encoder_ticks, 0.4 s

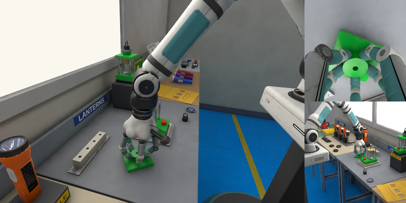R joints -14 41 103 -1 32 13, 593 131 31, 7 1 -100, 100 3 7, 37, tips 0 -25 147, 23 -8 147, 15 21 146, -16 23 147, -25 -8 146. Torso joints 657. Camera 492 548 428, 13 -89 -43, -98 -17 5
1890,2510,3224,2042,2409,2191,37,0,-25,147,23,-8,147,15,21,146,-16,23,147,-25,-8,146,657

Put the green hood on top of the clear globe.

1890,2492,3228,2044,2423,2190,22,0,-18,144,16,-5,143,11,15,143,-11,15,143,-17,-5,143,657
